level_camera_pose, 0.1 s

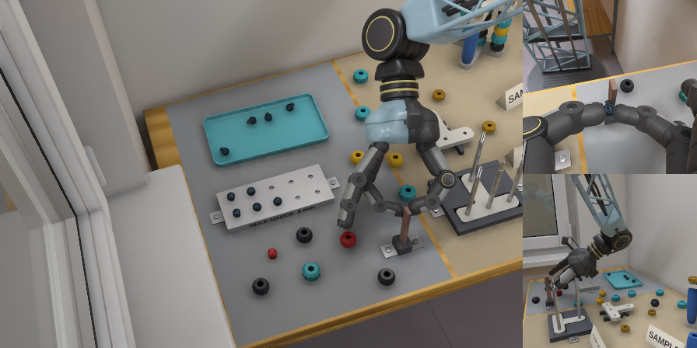R 159 862 591, 0 59 -81, -100 0 0, 7, tips 0 -17 158, 30 94 176, 0 14 161, -30 94 176. Base. Camera 1715, -6 78 62, 100 8 0
R540715398500559419400500500007t500500500i500500500m500500500r500500500 B500500500

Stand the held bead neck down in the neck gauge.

R540717398500559419400500500000t500511493m500484490
